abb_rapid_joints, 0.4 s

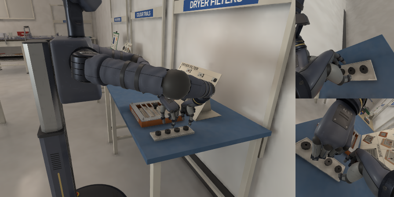R joints 85 47 -104 84 125 -56 -73, 531 -185 926, 0 0 -100, -7 100 0, 26, tips 15 19 125, 15 75 126, 6 43 75, -10 41 66, -22 39 60. L joints 77 4 -98 93 59 -49 29, 428 -184 927, 0 0 -100, -35 94 0, 26, tips 15 -18 124, 15 -75 126, 6 -44 74, -10 -40 66, -22 -40 60. Torso joints 742. Base. Camera 35 -962 1388, 32 88 -36, 94 -34 0
T_ROB_R: MoveAbsJ [84.9,47.0,-103.9,84.2,125.3,-55.6,-73.0], vmax, fine, tool0;
T_ROB_R: g_MoveTo 25.5;
T_ROB_R: Set_thumb [14.7,18.8,124.7];
T_ROB_R: Set_index [15.1,75.1,125.8];
T_ROB_R: Set_middle [6.2,43.5,74.7];
T_ROB_R: Set_ring [-9.6,40.6,66.1];
T_ROB_R: Set_little [-21.6,38.6,60.0];
T_ROB_L: MoveAbsJ [77.1,3.8,-97.5,93.2,59.1,-48.9,29.4], vmax, fine, tool0;
T_ROB_L: g_MoveTo 25.8;
T_ROB_L: Set_thumb [15.1,-18.3,124.4];
T_ROB_L: Set_index [15.0,-74.8,125.5];
T_ROB_L: Set_middle [6.1,-43.5,74.5];
T_ROB_L: Set_ring [-9.8,-40.1,66.3];
T_ROB_L: Set_little [-21.6,-39.5,59.6];
Set_torso [742.1];
Set_base [0.0,0.0,0.0];

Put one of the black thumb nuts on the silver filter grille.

T_ROB_R: MoveAbsJ [81.9,45.4,-105.2,81.5,126.0,-52.9,-76.2], vmax, fine, tool0;
T_ROB_R: g_MoveTo 25.7;
T_ROB_R: Set_thumb [14.6,18.6,124.7];
T_ROB_R: Set_index [14.9,75.3,125.8];
T_ROB_R: Set_middle [6.2,43.5,75.0];
T_ROB_R: Set_ring [-9.7,40.1,66.5];
T_ROB_R: Set_little [-21.1,39.2,59.4];
T_ROB_L: MoveAbsJ [73.6,3.4,-99.4,90.9,55.9,-46.5,29.1], vmax, fine, tool0;
T_ROB_L: g_MoveTo 26.1;
T_ROB_L: Set_thumb [14.7,-18.7,124.7];
T_ROB_L: Set_index [14.3,-75.1,125.6];
T_ROB_L: Set_middle [6.0,-43.6,74.1];
T_ROB_L: Set_ring [-9.9,-39.5,66.4];
T_ROB_L: Set_little [-21.3,-39.7,59.8];
Set_base [-0.1,0.0,0.0];
